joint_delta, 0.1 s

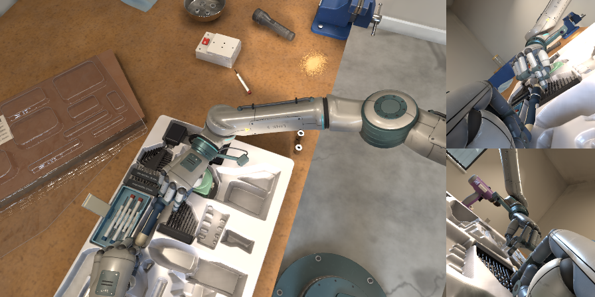R joints 77 15 81 43 14 -65 -85, 639 78 74, 5 64 -76, 4 76 65, 0, tips 21 45 80, 18 50 119, 6 37 88, -8 32 78, -20 32 71. L joints 115 30 11 68 71 -65 -106, 646 201 78, 21 -40 -89, -39 80 -45, 0, tips 22 -45 80, 19 -41 115, 6 -36 86, -9 -32 78, -20 -32 71. Torso joints 765. Camera 440 162 738, 25 -36 -90, -84 -54 -2

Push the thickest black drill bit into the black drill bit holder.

R489475502454506476504500t499500501i501499500m500500499r500500500l500500500 L462494506470501494501500t500500500i501504499m500500501r500500500l500500500 T499
